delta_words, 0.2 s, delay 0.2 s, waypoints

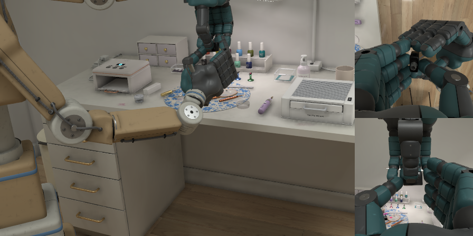R 74 418 1449, 35 -45 82, 91 -7 -42, 46, tips 0 -36 180, 43 35 183, 14 35 183, -14 35 183, -43 35 183. L 71 387 1465, 3 99 -15, -39 -12 -91, 13, tips 0 21 180, 43 -17 183, 14 -17 183, -14 -17 183, -43 -17 183. Camera 719, -3 40 92, 100 9 0

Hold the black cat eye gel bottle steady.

R right 0 tipaway 0 open 2t500498500i500501501m500501501r500501501l500501501 L down 1 tipaway 0 close 12t500491497i500505498m500505498r500505498l500505498
